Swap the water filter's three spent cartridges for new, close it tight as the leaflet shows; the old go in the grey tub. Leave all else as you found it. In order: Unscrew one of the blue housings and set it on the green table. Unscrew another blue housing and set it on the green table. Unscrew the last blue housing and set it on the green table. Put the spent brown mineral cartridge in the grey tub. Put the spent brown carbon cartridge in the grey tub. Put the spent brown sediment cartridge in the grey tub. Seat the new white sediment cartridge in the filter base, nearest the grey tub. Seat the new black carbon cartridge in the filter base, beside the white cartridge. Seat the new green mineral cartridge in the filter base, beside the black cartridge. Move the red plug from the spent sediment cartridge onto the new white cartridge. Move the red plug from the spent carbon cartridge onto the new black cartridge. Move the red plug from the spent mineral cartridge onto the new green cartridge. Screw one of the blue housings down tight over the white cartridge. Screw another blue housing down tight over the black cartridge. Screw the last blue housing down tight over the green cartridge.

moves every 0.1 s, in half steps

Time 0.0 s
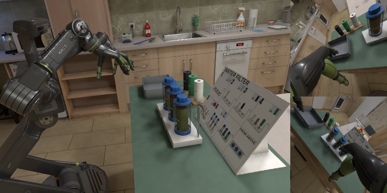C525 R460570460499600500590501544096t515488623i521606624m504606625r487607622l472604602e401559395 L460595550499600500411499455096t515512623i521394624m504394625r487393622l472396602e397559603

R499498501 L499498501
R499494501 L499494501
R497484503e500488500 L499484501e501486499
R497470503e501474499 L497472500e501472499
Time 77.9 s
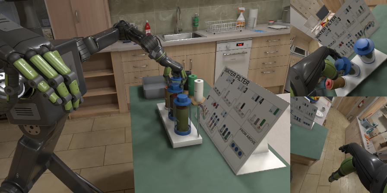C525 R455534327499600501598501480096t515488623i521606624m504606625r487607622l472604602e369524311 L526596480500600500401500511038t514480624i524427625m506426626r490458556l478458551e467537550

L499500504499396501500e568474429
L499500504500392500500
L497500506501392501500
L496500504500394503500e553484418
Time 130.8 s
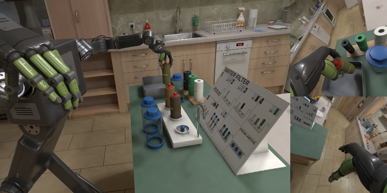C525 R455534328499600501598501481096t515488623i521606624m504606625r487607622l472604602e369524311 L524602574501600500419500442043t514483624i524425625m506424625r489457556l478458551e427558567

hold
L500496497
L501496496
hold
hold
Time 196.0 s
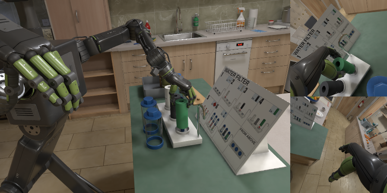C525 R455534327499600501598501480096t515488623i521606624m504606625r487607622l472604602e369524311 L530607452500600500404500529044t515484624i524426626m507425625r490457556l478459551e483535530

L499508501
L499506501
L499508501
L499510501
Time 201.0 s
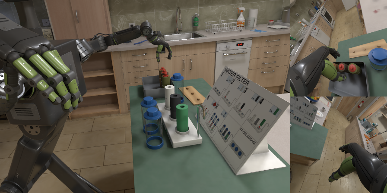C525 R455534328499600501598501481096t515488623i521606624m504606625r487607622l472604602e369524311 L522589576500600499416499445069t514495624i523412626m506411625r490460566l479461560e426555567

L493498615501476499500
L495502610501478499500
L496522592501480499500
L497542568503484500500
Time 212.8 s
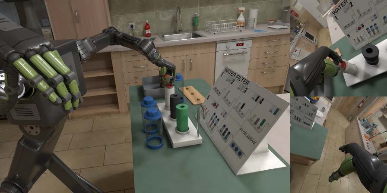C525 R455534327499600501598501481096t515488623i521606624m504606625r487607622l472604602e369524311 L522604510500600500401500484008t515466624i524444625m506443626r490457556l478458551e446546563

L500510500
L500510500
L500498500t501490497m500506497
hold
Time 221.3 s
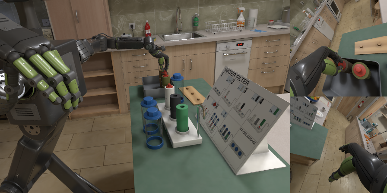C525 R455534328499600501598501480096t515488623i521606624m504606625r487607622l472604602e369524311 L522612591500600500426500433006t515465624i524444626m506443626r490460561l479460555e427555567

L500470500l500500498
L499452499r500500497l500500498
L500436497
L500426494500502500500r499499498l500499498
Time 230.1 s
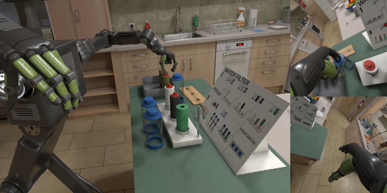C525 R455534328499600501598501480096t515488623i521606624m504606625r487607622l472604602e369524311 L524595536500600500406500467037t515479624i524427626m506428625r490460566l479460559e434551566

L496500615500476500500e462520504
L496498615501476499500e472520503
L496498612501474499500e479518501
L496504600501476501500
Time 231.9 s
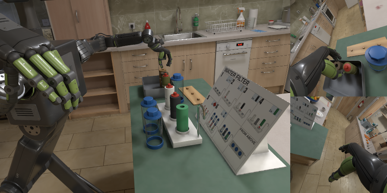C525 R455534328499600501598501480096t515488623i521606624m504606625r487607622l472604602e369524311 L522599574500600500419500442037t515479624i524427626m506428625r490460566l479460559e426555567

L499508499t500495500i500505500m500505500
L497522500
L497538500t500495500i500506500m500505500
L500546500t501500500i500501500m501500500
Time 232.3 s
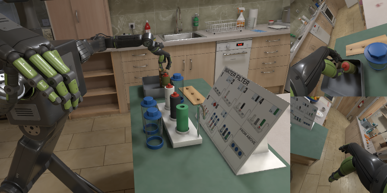C525 R455534328499600501598501480096t515488623i521606624m504606625r487607622l472604602e369524311 L522606574500600500419500442026t515474624i524433626m506433625r490460566l479460559e426555567

L500540500t501496499i500503499m500502499r500500499
L499528499t500498500i500502500m500502500r500499500
L500512497t500496499i500503499m500503499r500500499
Lt500493498i500504499m500504499r500500498l500500498
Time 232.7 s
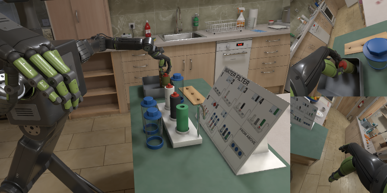C525 R455534328499600501598501480096t515488623i521606624m504606625r487607622l472604602e369524311 L522611574500600500419500442021t515471624i524435625m506435625r490460566l479460559e426555567

Lt500501500i500499500m500499500r499500500l500501501
Lt500498500i500501500m500501500l500501500
L500500500t500495500i500502500m500502500r500499498l500500499
L500502500t501490498i499505499m500505499r500500497l501500497
L500506500t500504501i500498501m500498501r500500501l500500501
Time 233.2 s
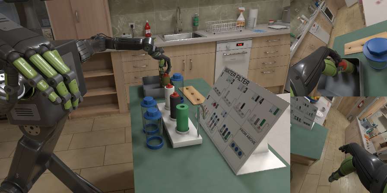C525 R455534328499600501598501480096t515488623i521606624m504606625r487607622l472604602e369524311 L522611574500600500419500442012t516465623i523438624m506438624r490459564l479461557e426555567

L501508499m500497501r500500502l500500502
L499508499t499509502i501496501r500500502l500500502
L500506500t499504501r500500501
L500508500t500501500
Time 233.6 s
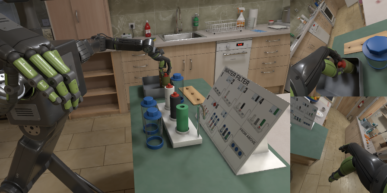C525 R455534328499600501598501480096t515488623i521606624m504606625r487607622l472604602e369524311 L522613574500600500419500442022t515472624i524435625m506435625r490460565l479461559e426555567

L499498499
Lt500499500
hold
hold
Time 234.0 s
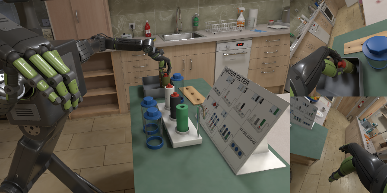C525 R455534328499600501598501481096t515488623i521606624m504606625r487607622l472604602e369524311 L522613574500600500419500442022t515472625i524435625m506435625r490460566l479461559e426555567

hold
hold
L501496499
L501492499
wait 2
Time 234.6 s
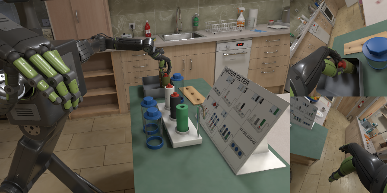C525 R455534328499600501598501480096t515488623i521606624m504606625r487607622l472604602e369524311 L522612574500600500419500442022t515472625i524435625m506435625r490460566l479461559e426555567

hold
Lt500494500i500505500m500504500
hold
L500498500500498500500i500505500m500505500
Lt500495500i500506500m500505500
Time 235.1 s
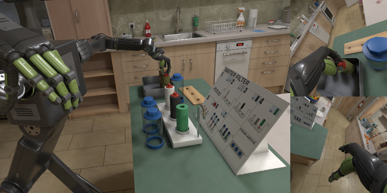C525 R455534328499600501598501480096t515488623i521606624m504606625r487607622l472604602e369524311 L522612574500600500419500441012t515466625i524439625m506439625r490460566l479461559e426555567

Lt500495500i500505500m500505500
Lt500499500m500505500
Lt500496498m500501499
Lt501491497i498504498m500502498r500500499l500500499
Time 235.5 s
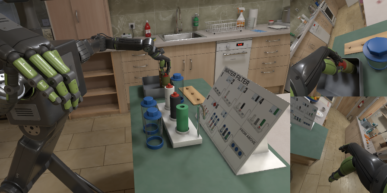C525 R455534328499600501598501480096t515488623i521606624m504606625r487607622l472604602e369524311 L522612574500600500419500441009t515466625i525442626m506443626r490460566l479461559e426555567

Lt501485495i498506497m500504497r500500497l501500497
Lt502485495i498507497
Lm500505498r500500497
Lt502487496r500500497l501499498
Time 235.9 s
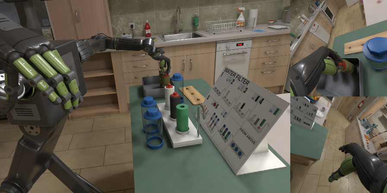C525 R455534328499600501598501480096t515488623i521606624m504606625r487607622l472604602e369524311 L522612574500600500419500441007t515464624i524442625m506442625r490460563l479461556e426555567

L499496499l501500498
L499484499m499506498r500500497l500500498
L501470499r500500497l500500498
L501450499
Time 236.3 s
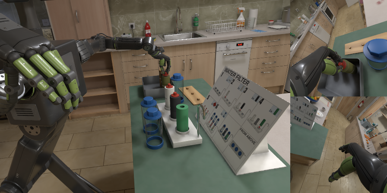C525 R455534328499600501598501480096t515488623i521606624m504606625r487607622l472604602e369524311 L522609574500600500419500441007t515464624i524442625m506442625r490460560l479461554e426555567

L499434499r500499497l500499498
L499426496
L500424489500502500500
L501436465500506500500
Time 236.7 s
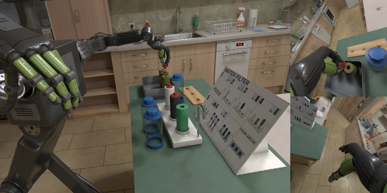C525 R455534328499600501598501480096t515488623i521606624m504606625r487607622l472604602e369524311 L522594573500600500419500441007t515464624i524442625m506443625r490459557l479460552e426554567

L504456442500512500500r500499499l500499499
L504476428500516500500
L504492422500518500500
L505498418500518500500r499498499
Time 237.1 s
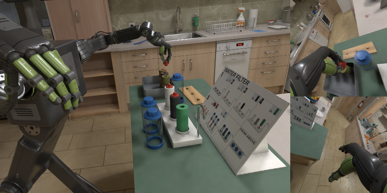C525 R455534328499600501598501480096t515488623i521606624m504606625r487607622l472604602e369524311 L523588558501600500413500451007t515464624i524442625m506443625r490459556l478459551e428553567

L505498418499518501500
L504498419499518501500
L504500419500518500500
L504500419500518500500
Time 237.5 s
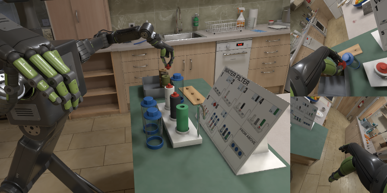C525 R455534328499600501598501480096t515488623i521606624m504606625r487607622l472604602e369524311 L524588540500600500407500463007t515464624i524442625m506443625r490457556l478459551e433551566

L505498418500518500500
L505498421500518500500
L505498421500518500500
L504498419499518501500
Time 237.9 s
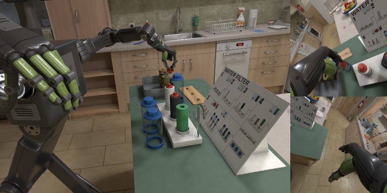C525 R455534328499600501598501480096t515488623i521606624m504606625r487607622l472604602e369524311 L525588523500600500403500476007t515464624i524442625m506443625r490457556l478459551e441548564

L504498419499516501500e541476484
L504498419500516500500e544474481
L505498421499518499500e545478477
L503500421500518500500e545482477
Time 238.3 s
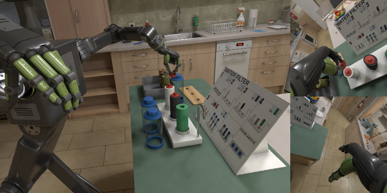C525 R455534327499600501598501480096t515488623i521606624m504606625r487607622l472604602e369524311 L527588505500600500401500489007t515464624i524442625m506443625r490457556l478459551e451543560

L503496421500518500500e547476473
L505498421500518500500
L505498421499518499500
L503498421499518499500
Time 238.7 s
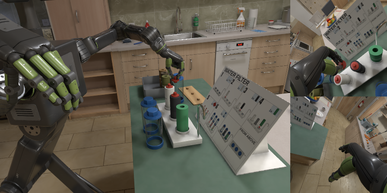C525 R455534327499600501598501481096t515488623i521606624m504606625r487607622l472604602e369524311 L528588487500600500400500503007t515464624i524442625m506443625r490457556l478459551e462538553

L503498421500518500500
L505498421500518500500e548478455
L504498422500518500500
L504496422499518499500
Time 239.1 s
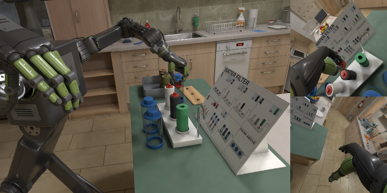C525 R455534327499600501598501480096t515488623i521606624m504606625r487607622l472604602e369524311 L529588469500600501401500516007t515464624i524442625m506443625r490457556l478459551e472534544

L501500422497516500500
L503514429500516500500
L503530441500514500500
L501534465499508499500e521508473
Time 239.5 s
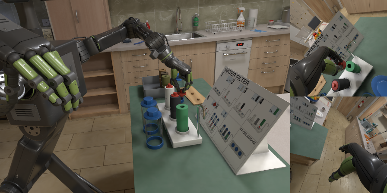C525 R455534327499600501598501480096t515488623i521606624m504606625r487607622l472604602e369524311 L530591455500600500404499527007t515464624i524442625m506443625r490457556l478459551e481534533

L499528490
L497516503
L497504503
hold
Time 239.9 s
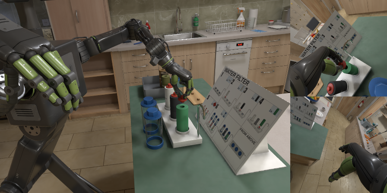C525 R455534327499600501598501480096t515488623i521606624m504606625r487607622l472604602e369524311 L530596452500600500404500529007t515464624i524442625m506443625r490457556l478459551e482535532

hold
hold
hold
L497498506
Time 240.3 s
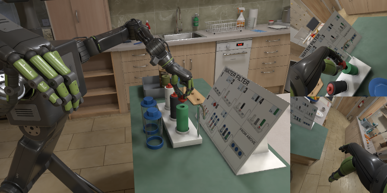C525 R455534327499600501598501481096t515488623i521606624m504606625r487607622l472604602e369524311 L530596451500600500404500529007t515464624i524442625m506443625r490457556l478459551e482535532

hold
Lt501488496m500505497
L497498503
hold
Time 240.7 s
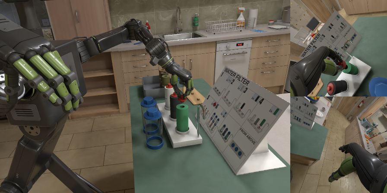C525 R455534327499600501598501480096t515488623i521606624m504606625r487607622l472604602e369524311 L530596452500600500404500529007t515464624i524442625m506443625r490457556l478459551e482535532

hold
hold
L499502504
L497506506
L497508506
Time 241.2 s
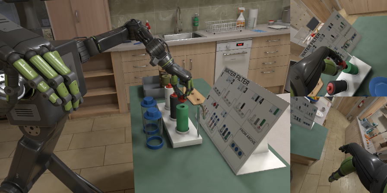C525 R455534327499600501598501480096t515488623i521606624m504606625r487607622l472604602e369524311 L530597452500600500404500529007t515464624i524442625m506442625r490457556l478459551e482536533

L496508504
L497510503
L497510503
L499510501
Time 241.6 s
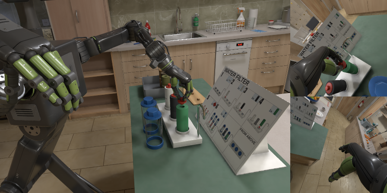C525 R455534327499600501598501480096t515488623i521606624m504606625r487607622l472604602e369524311 L530599453500600500404500529007t515464624i524442625m506442625r490457556l478459551e482537533

L499510501
L500510503
L499508504
L497508503
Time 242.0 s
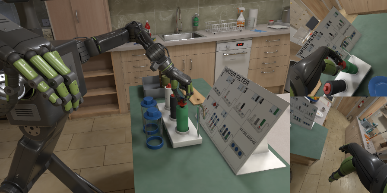C525 R455534327499600501598501480096t515488623i521606624m504606625r487607622l472604602e369524311 L530602453500600500404500529007t515464624i524442625m506442625r490457556l478459551e482538533

L497510503
L499510501
L499510501
L499508501
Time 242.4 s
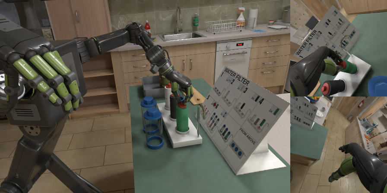C525 R455534327499600501598501480096t515488623i521606624m504606625r487607622l472604602e369524311 L530604453500600500404500529007t515464624i524442625m506442625r490457556l478459551e483540533

L499508501
L499510501
L497498503
hold
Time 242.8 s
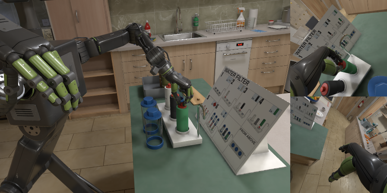C525 R455534327499600501598501480096t515488623i521606624m504606625r487607622l472604602e369524311 L530605453500600500404500529007t514464624i524442625m506442624r490457556l478459551e483540533

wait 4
Lt501489497i499506498m500504498
Lt500496499i500503499m500502499
Lt500501500i500499500m500499500
Lt500503500i500497500m500497500
Lt500505500i500495500m500495500
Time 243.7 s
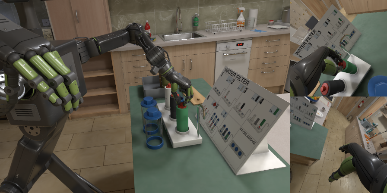C525 R455534327499600501598501480096t515488623i521606624m504606625r487607622l472604602e369524311 L530605453500600500404500529009t514465624i524441625m506441625r490457556l478459551e483540533

L499496501500498500500t500515500i500486500m500485501r500502504l500500502
L499484501t501523500i499476500m500478501r500501504l500501503
L497468503500500500500i499481500m500481501r500502507l501502506
L499442510
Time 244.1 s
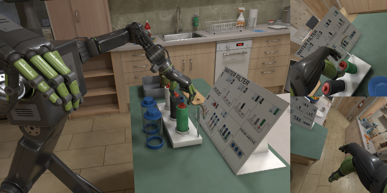C525 R455534327499600501598501481096t515488623i521606624m504606625r487607622l472604602e369524311 L530602453500600500404500528051t515486625i524419626m506420626r490459560l478460554e482539533

L500424523500498500500r500500504l500500503
L502436558500488500500t500501500r500500502l500500502
L505464595500480500500r500500502l500500502e451492558
L508486615500476500500l501501502e442504564
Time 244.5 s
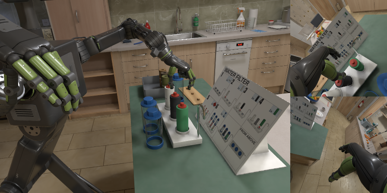C525 R455534327499600501598501481096t515488623i521606624m504606625r487607622l472604602e369524311 L530590465500600500402500520058t515490624i523417625m506417626r490459564l478460558e475535541

L509496619500476500500r500500502e442514558
L509500619500476500500
L510500617500474500500
L510500617500474500500
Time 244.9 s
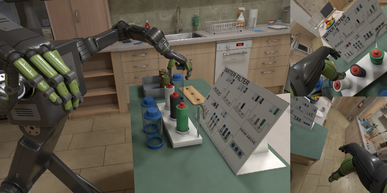C525 R455534327499600501598501480096t515488623i521606624m504606625r487607622l472604602e369524311 L533590491500600500400500501058t515490624i523417625m506417626r490459566l479461560e462539554

L509500616500476500500
L509500616501476501500
L509500616501474501500
L510500617500474500500
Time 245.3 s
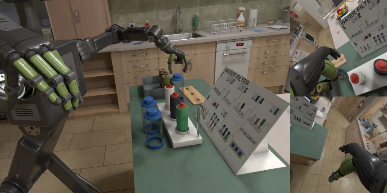C525 R455534328499600501598501481096t515488623i521606624m504606625r487607622l472604602e369524311 L535590516499600500402499482058t515490624i523417625m506417626r490459566l479461560e450544560

L510500615500476500500
L509500605501478499500
L507498592501480499500
L505498566500484500500
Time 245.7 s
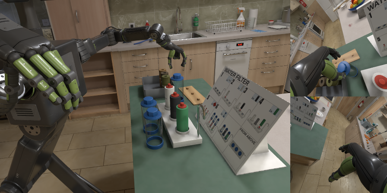C525 R455534328499600501598501481096t515488623i521606624m504606625r487607622l472604602e369524311 L537590537500600500405500468058t515490624i523417625m506417626r490459566l479461560e444547563

L502498538500490500500
L501498516
hold
hold
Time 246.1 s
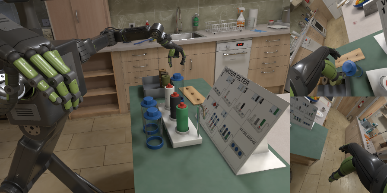C525 R455534328499600501598501481096t515488623i521606624m504606625r487607622l472604602e369524311 L537590545500600499408499462058t515490624i523417625m506417626r490459566l479461560e443547564

L499498499
hold
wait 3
L500498497
hold
